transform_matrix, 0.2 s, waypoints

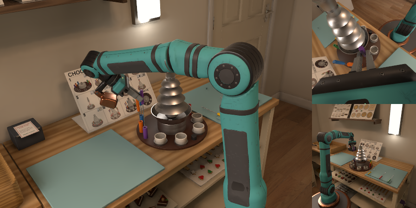R 564 -84 214, -50 -50 -71, -71 71 0, 12. Camera -136 676 729, 56 -69 -47, -79 -61 -5
matrix: -0.499 -0.706 -0.502 0.564 -0.499 0.708 -0.500 -0.084 0.708 0.001 -0.706 0.214; gripper: 0.012

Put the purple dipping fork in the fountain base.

matrix: -0.499 -0.706 -0.502 0.564 -0.499 0.708 -0.499 -0.084 0.708 0.002 -0.706 0.212; gripper: 0.006
